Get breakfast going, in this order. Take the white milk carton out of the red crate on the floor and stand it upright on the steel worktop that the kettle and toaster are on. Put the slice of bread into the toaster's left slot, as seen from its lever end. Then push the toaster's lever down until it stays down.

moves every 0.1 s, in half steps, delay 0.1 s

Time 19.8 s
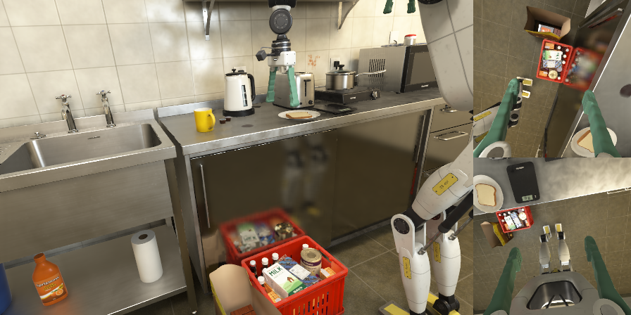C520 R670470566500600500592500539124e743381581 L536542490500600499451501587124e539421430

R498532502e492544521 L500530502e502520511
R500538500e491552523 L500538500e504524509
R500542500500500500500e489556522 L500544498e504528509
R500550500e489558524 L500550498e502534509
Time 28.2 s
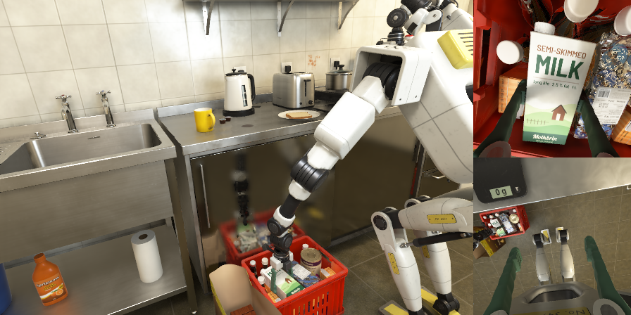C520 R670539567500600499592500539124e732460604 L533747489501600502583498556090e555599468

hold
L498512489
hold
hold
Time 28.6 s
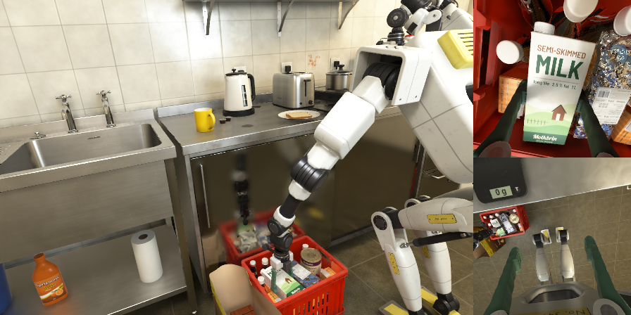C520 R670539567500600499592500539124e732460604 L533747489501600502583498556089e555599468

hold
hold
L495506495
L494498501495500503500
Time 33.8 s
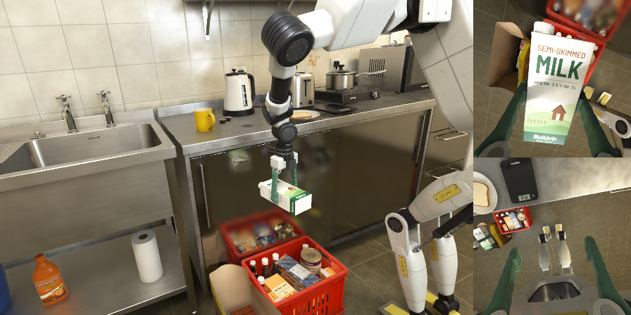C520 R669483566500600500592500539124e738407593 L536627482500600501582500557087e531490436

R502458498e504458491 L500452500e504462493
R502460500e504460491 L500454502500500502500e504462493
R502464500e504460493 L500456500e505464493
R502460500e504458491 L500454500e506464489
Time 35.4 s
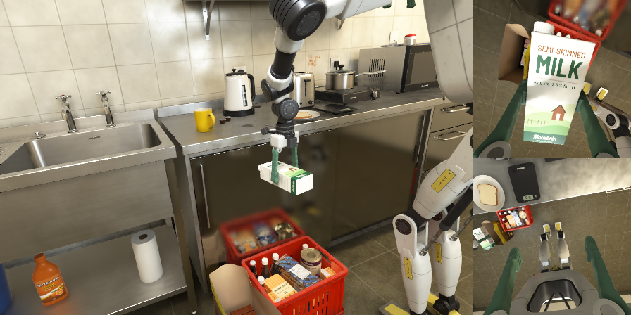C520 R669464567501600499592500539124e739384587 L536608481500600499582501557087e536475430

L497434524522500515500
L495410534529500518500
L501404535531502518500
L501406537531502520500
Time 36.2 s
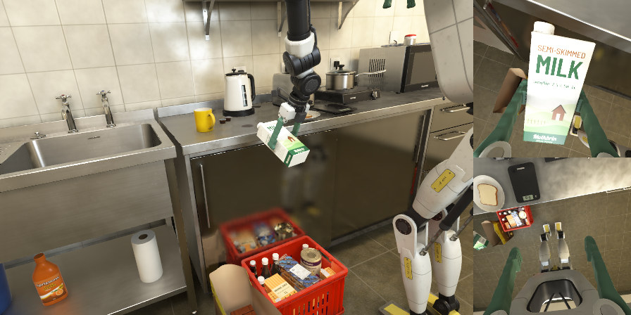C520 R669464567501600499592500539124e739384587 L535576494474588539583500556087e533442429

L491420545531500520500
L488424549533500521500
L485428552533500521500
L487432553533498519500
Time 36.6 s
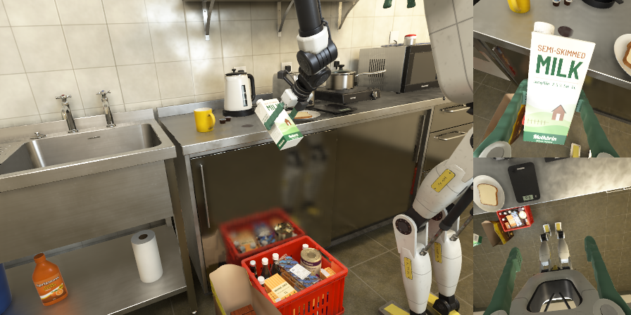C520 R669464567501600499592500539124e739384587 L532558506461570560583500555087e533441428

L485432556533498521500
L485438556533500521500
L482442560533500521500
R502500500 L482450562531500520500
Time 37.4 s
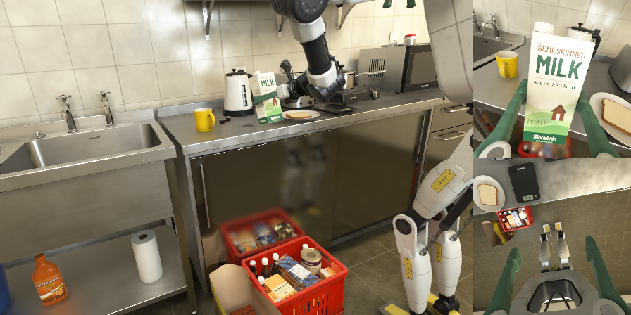C520 R669464567501600499592500539124e739384587 L524541532447525581584500555087e536468425

L476502581522500515500e522596531
L476506581522500515500e525594540
L476506579524500513500e530592545
L482512558516500509500e527572540
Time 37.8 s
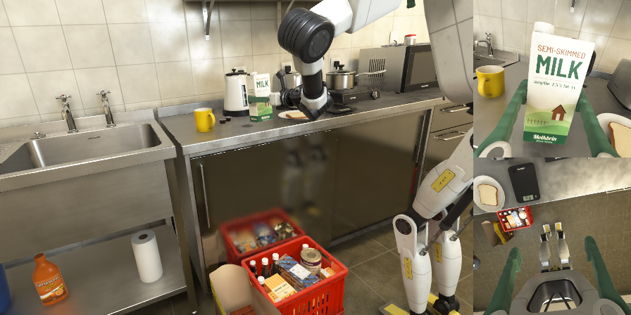C520 R669464567501600499592500539124e739384587 L518543551445502584584499555087e543495433

L492518531507500504500
L498522510
L502526500
L502518498
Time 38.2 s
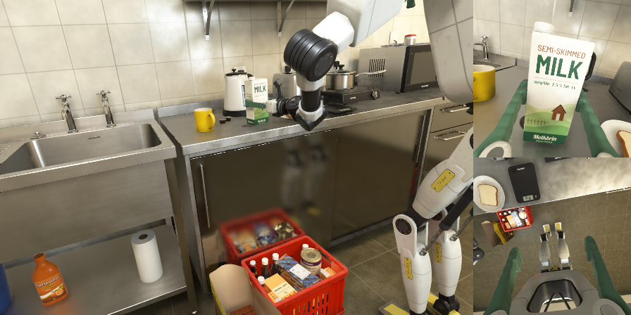C520 R669464567501600499592500539124e739384587 L517549556446499584584499554087e546502437

hold
hold
L500498500
L500498500500500500529
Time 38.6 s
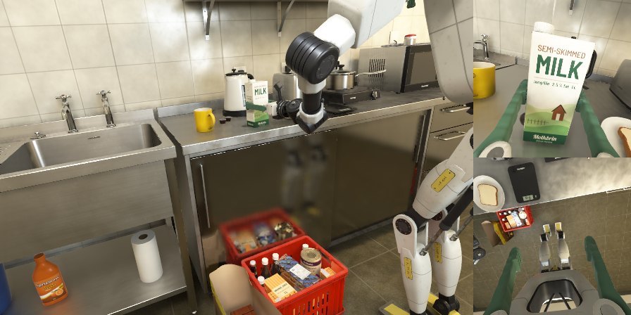C520 R669464567501600499592500539124e739384587 L517550555445499584584499555087e547503437

L500500500
hold
hold
hold
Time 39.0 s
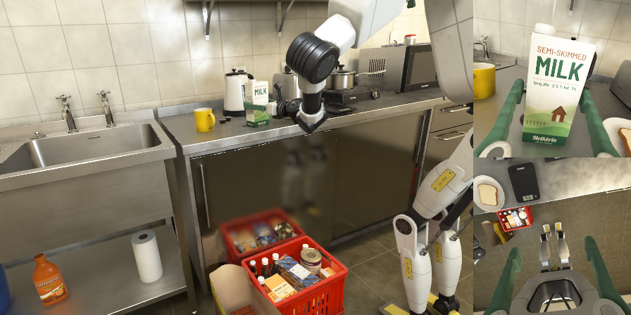C520 R669464567501600499592500539124e739384587 L517549555445499584584499555115e547503437

hold
hold
hold
L520500469500500500504
L541502439500500500508
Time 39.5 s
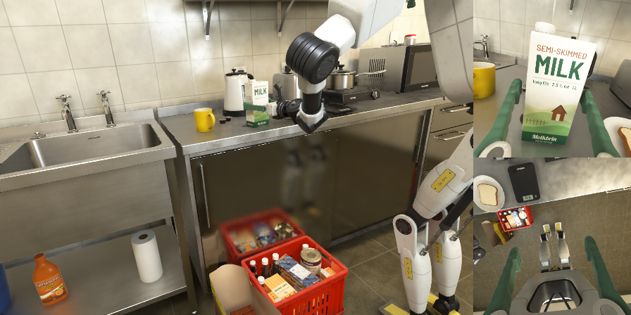C520 R669464567501600499592500539124e739384587 L517550555445499584584499555116e547502435

L550500433
L556496446496502497500e510492461
L573496484480508490500e492466470
L587494522465516483500
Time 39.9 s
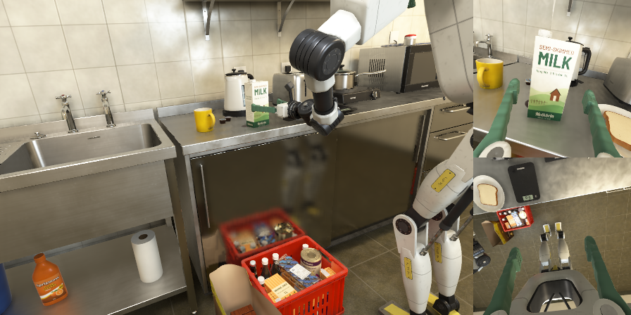C520 R669464566501600499592500539124e739384587 L530550542446504584584499554124e547498428

L597492544455520479500
L601494547453522478500
L577492542463518482500
L552494535472514486500
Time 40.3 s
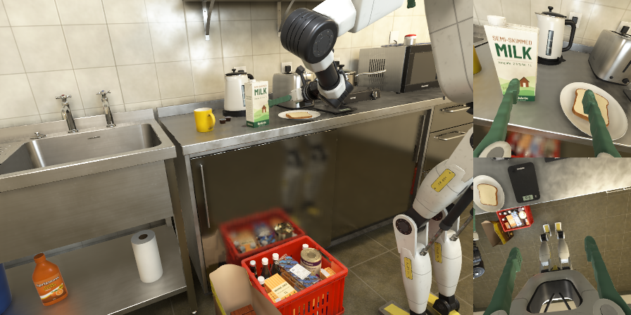C520 R669464567501600499592500539124e739384587 L550548551461538584591501541124e540487430

L540496533476512487500
L537496530478512489500e474460529
L531498531479510492500e475462536
L520498531481510492500e481470535
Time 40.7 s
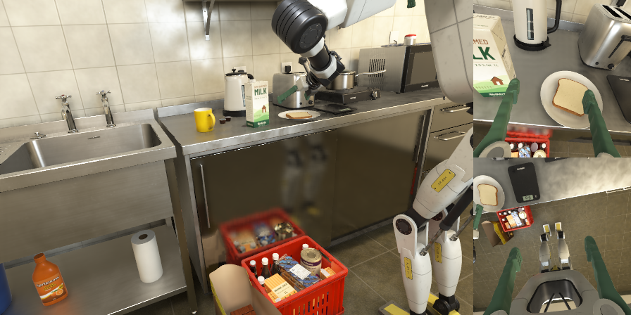C520 R669464567501600499592500539124e739384587 L558547557470553579594501535124e537482435

L515498529483508495500e482476537
L515502525485508495500e485484546
L516498530485508495500e487492553
L515502529482510496500e490498561
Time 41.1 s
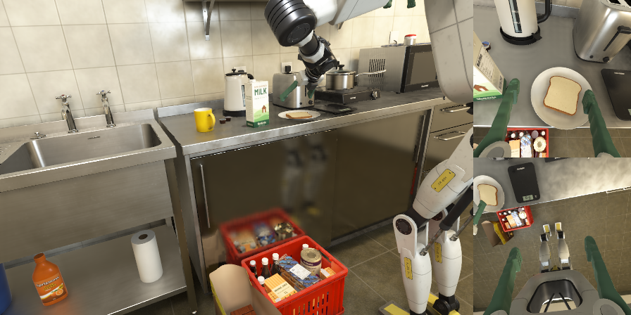C520 R669464567501600499592500539124e739384587 L562547563477563574596501529124e533478443

L511502537480510496500e491498574
L508504540478508496500e495504585
L505502544478508496500
L508506542478510496500
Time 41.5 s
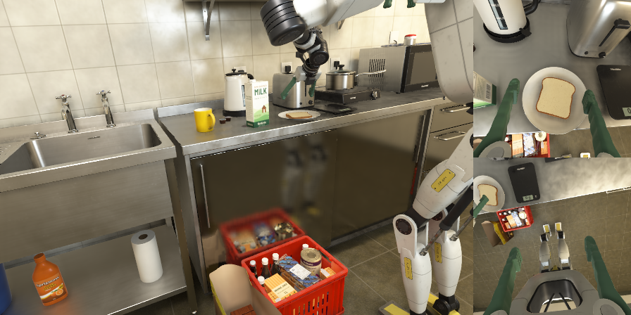C520 R669464567501600499592500539124e739384587 L565547573484574565598502522124e532479463

L507502555475512495500
L510502571469514494500
L511502576467514493500
L509502547478508496500
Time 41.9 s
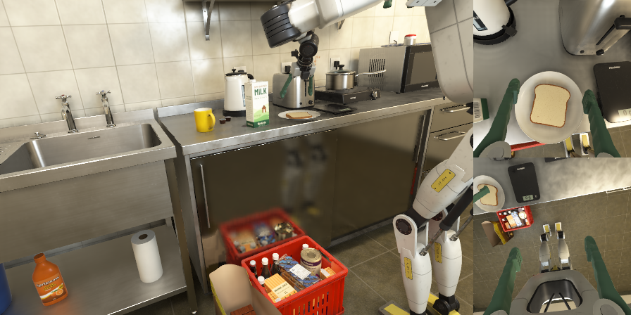C520 R669464566501600499592500539124e739384587 L567548587494586550599500512124e536479488

L504500513492502500500
hold
hold
hold
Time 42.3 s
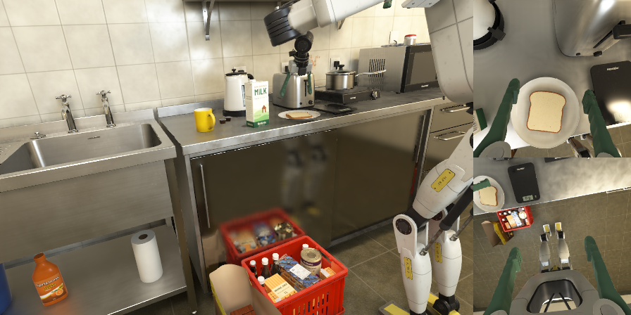C520 R670464567501600499592500539124e739384587 L568548590495590544600500510124e537478492

L500502502
L499502504
L500502502
hold
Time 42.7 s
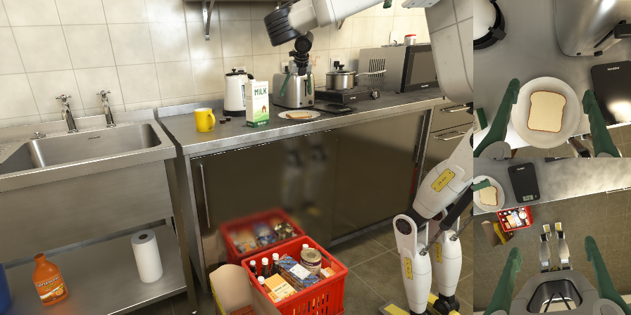C520 R669464567501600499592500539124e739384587 L568548591495589544600500510124e537478492

hold
hold
hold
L498522510500500500468
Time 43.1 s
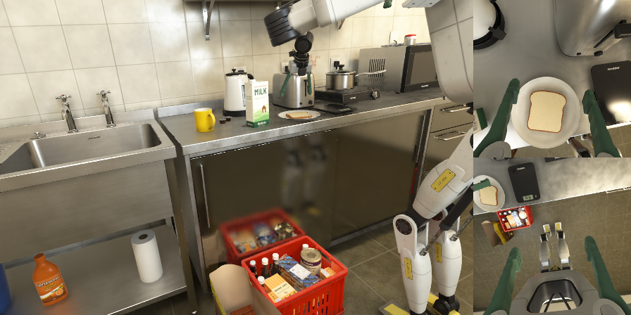C520 R669464566501600499592500539124e739384587 L568548590495589545600500510124e537478492

L497542516500500500460
L496548518500500500460
L494546519500500500460
L497546516500500500460
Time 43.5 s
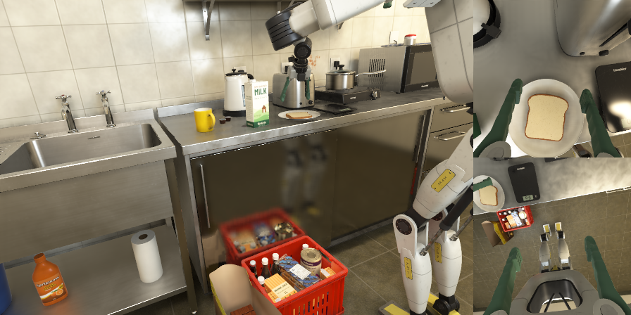C520 R669464567501600499592500539124e739384587 L567556594495590544600500510101e540483494

L498542512502500500460
L499536506502500500461
L500532500
L502524492
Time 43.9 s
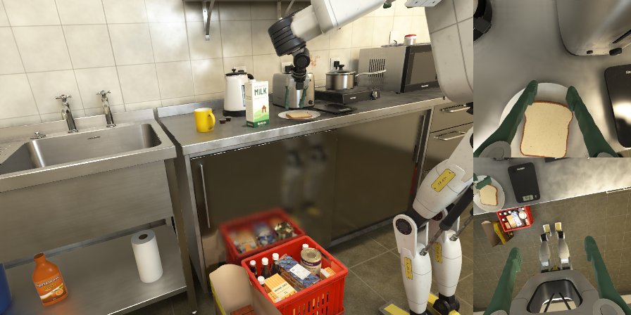C520 R669464567501600499592500539124e739384587 L567565596495590544600500510051e541486494

L504518482
L504510472
L503506464
L502502458
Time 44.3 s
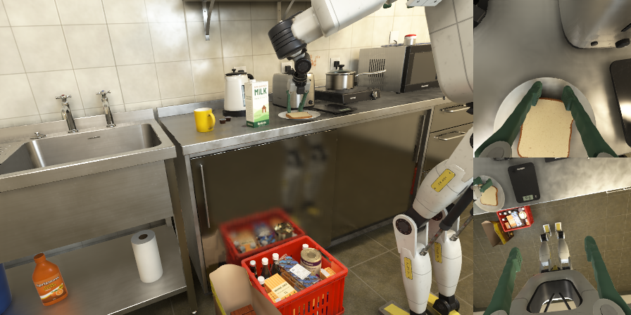C520 R669464567501600499592500539124e739384587 L567569592495589544600500510040e541488491

L505500456
L505502454
L505502456
L504500458
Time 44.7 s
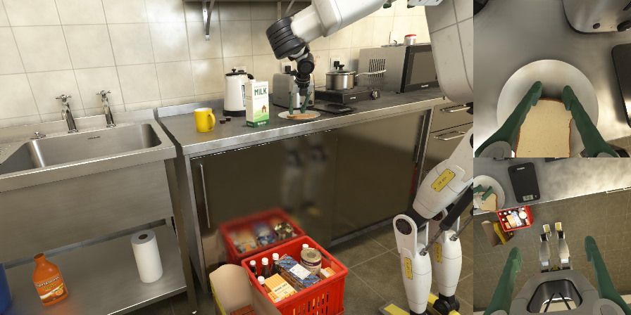C520 R669464567501600499592500539124e739384587 L568569581495589545600500510040e537487481

L504500460
L503500474
hold
hold
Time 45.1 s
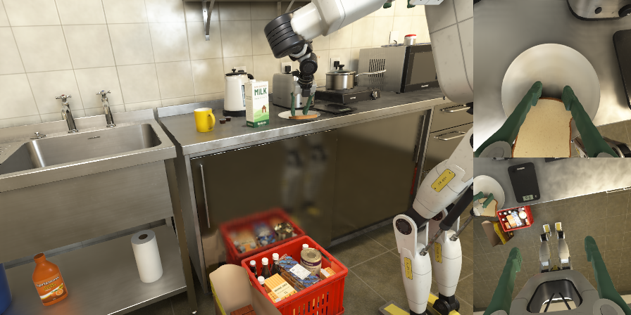C520 R669464567501600499592500539124e739384587 L569569575495589545600500510040e536487476

hold
L499466496
L496436487501498496497e483462493
L490444467506490479500
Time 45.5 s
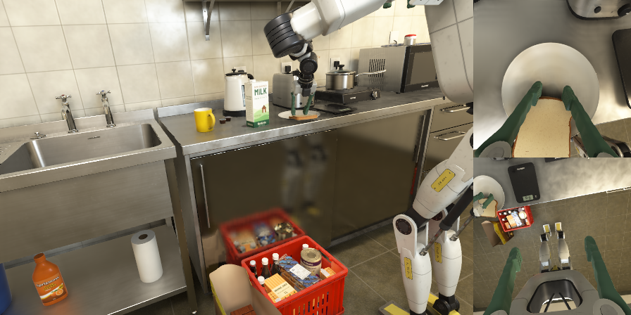C520 R669464567501600499592500539124e739384587 L569564574496589545599500510040e534483475

L489470445515484458496
L484482429518480449500
L478486424521480447500
L478488424521478445500
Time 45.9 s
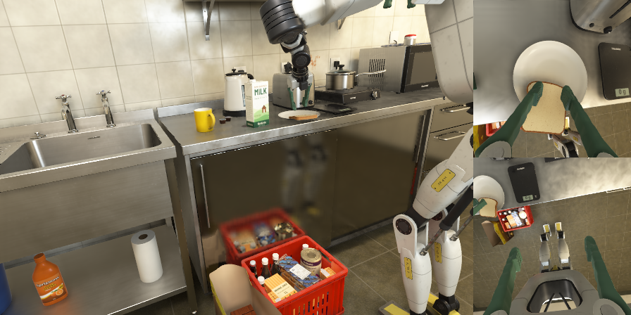C520 R670464567500600499592500539124e739384587 L566558564512584552594474520036e531475455

L479486422523478445496
L478486424523478445500
L476490426523478445500
L478502436524476444500
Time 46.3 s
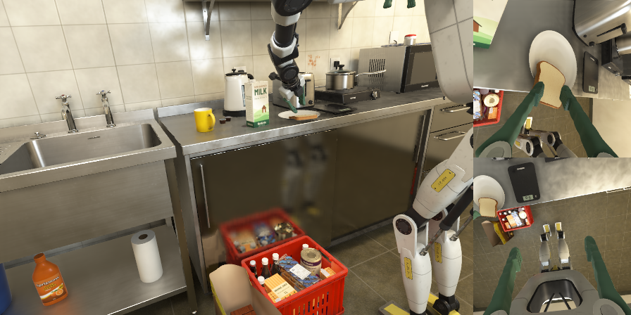C520 R670464567500600499592500539124e739384587 L561555545535562570568432527032e533457429

L484518456524476442500
L492536480522476441500
L498550502522476441500
L507548518520480453500
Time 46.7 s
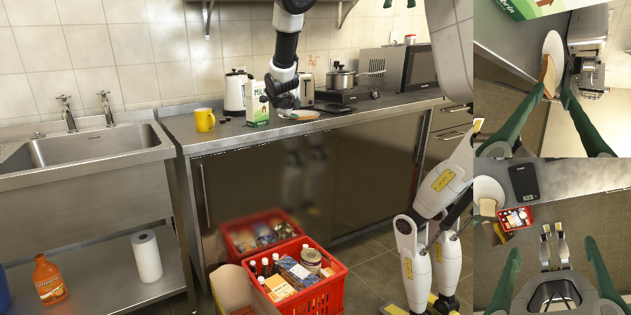C520 R669464567500600499592500539124e739384587 L558559537542533585527406523032e535472430

L512530531511488474500
L515512540504494491500e508542522
L514504544e502522521
L513502539500498500500e500514518
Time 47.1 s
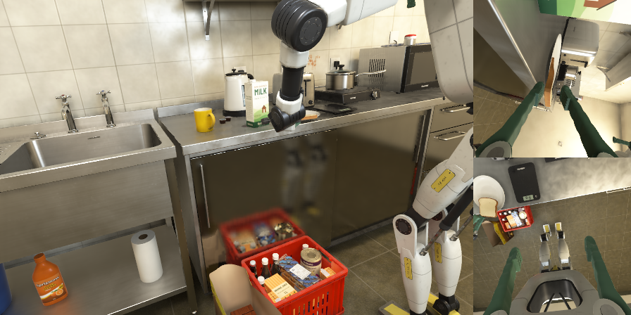C520 R669464566500600499592500539124e739384587 L560565543540519590508402517032e537483434

L510500533
L505500524500500500477
L502502511
hold
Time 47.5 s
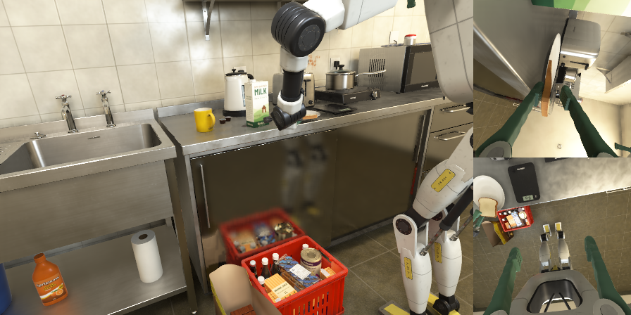C520 R669464567501600499592500539124e739384587 L562565551540518590508402516032e537486437

L500500498
hold
hold
hold
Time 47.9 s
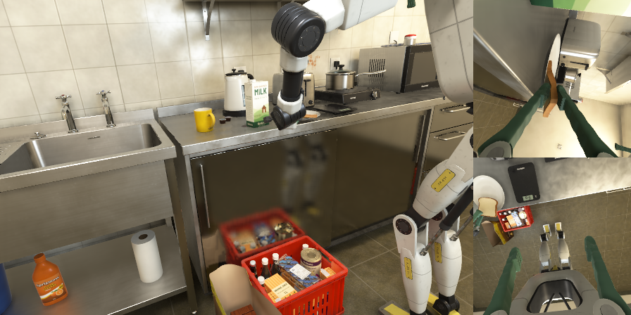C520 R669464567501600499592500539124e739384587 L563565551540518590508402517009e537486437

hold
hold
hold
L500498498
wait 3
L500470500500498512500
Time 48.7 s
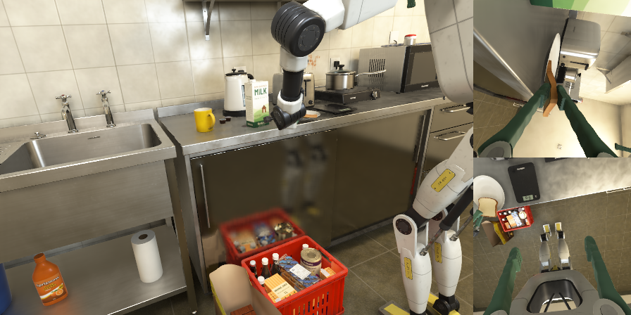C520 R669464567501600499592500539124e739384587 L563565550540518590508402517009e537485437

L500440500497498524500
L502428509496498528500
L506426520498496530500
L513424537499496536500
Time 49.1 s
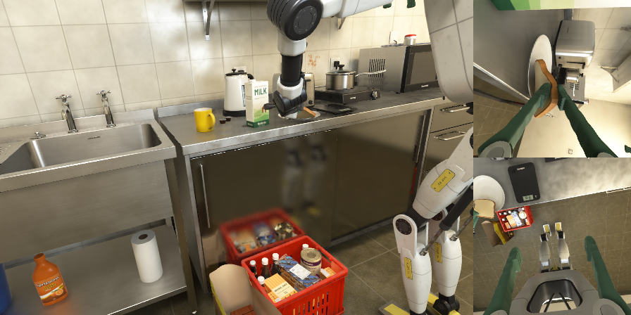C520 R669464567501600499592500539124e739384587 L563554551535525590522404518009e534474433

L516420554498496540500
L518420561498496542500
L520418563496496542500
L520418563496496542500
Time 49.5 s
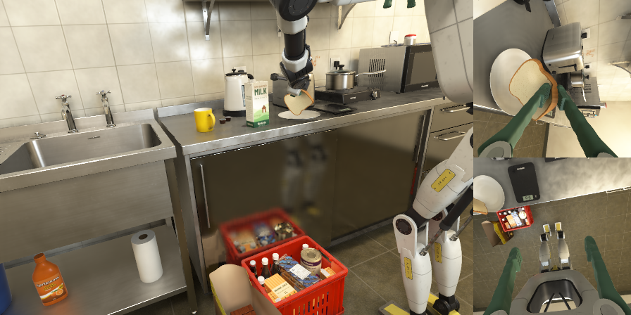C520 R669464567501600499592500539124e739384587 L567535563520536591552417522009e532463433

L520418563498494542500
L520420563498494542500
L520422565498496542500
L519426569498494542500
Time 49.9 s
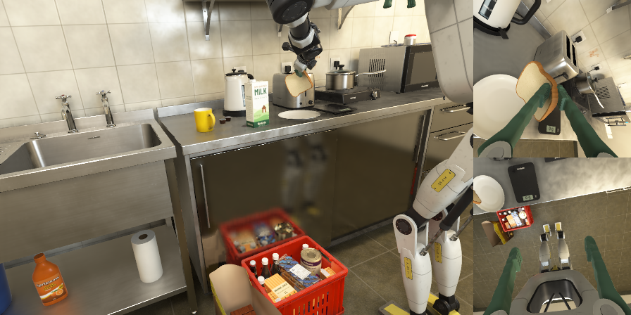C520 R669464567501600499592500539124e739384587 L571517577504542590575439526009e531468443

L520434571496494542500e495538619
L524444576496494542500e502530643
L524454582496494540500e514522656
L526462587496494538500e527512660
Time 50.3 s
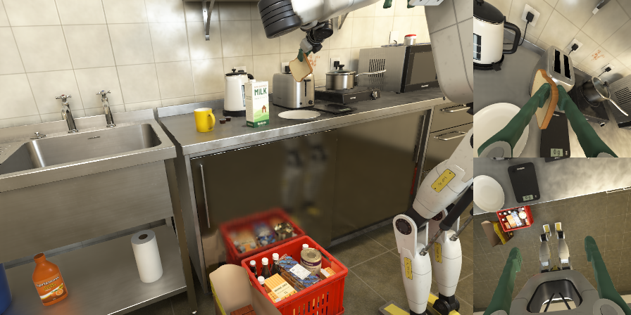C520 R669464566501600499592500539124e739384587 L576504591489543590588462529009e530474464

L527468589496494538500e539506661
L529472589496494540500e549502655
L528476583497494536500e557498634
L518486551498496522500e539500579
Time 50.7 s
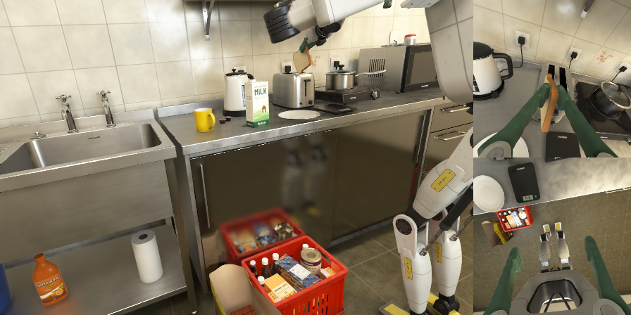C520 R669464567501600499592500539124e739384586 L583495614471538588594494533009e542475505

L505498515e515502525
Le500504502
hold
L498502498500500500500
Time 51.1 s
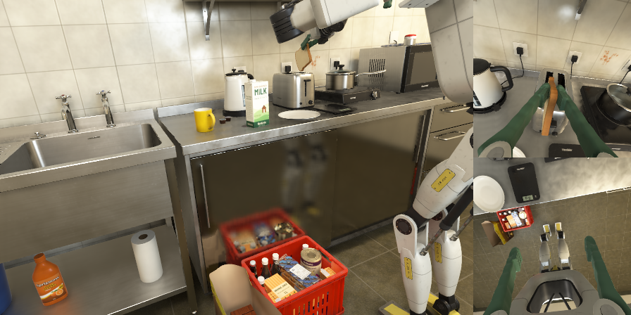C520 R670464567500600499592500539124e739384587 L584494618468537587594500534009e544476508

hold
hold
hold
hold
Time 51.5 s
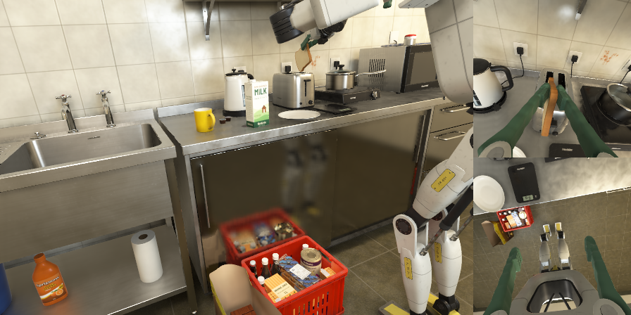C520 R670464567501600499592500539124e739384587 L584494618468537587594500534009e544476508

hold
hold
hold
hold
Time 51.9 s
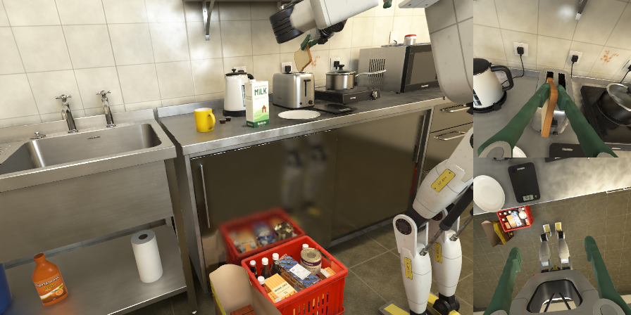C520 R669464567501600499592500539124e739384587 L584494618468537587594500534009e544476508

hold
hold
hold
hold
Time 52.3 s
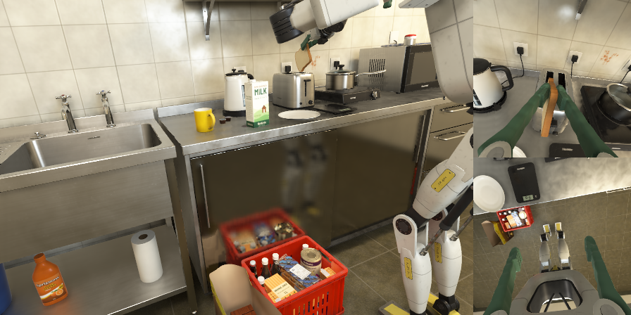C520 R669464567501600499592500539124e739384587 L584494618468537587594500534009e544476508

hold
hold
hold
hold
